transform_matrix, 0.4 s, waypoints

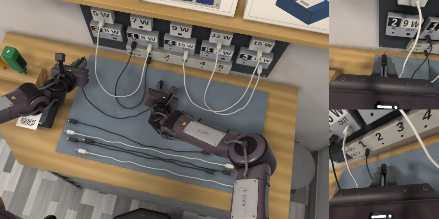R 651 49 93, 82 20 -54, 0 -94 -34, 13. L 639 329 183, 82 0 -58, 0 -100 1, 13. Base. Camera 149 -68 1202, 35 7 -93, 21 -98 0
right matrix: 0.574 0.000 0.819 0.651 -0.279 -0.940 0.196 0.049 0.770 -0.340 -0.540 0.093; gripper: 0.013
left matrix: 0.578 0.000 0.816 0.639 0.004 -1.000 -0.003 0.329 0.816 0.005 -0.578 0.183; gripper: 0.013
base: 0.000 0.000 0.000

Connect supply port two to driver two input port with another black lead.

right matrix: 0.574 -0.001 0.819 0.698 -0.279 -0.940 0.195 0.050 0.770 -0.341 -0.540 0.094; gripper: 0.000
left matrix: 0.577 0.003 0.817 0.699 0.006 -1.000 0.000 0.316 0.817 0.004 -0.577 0.184; gripper: 0.000
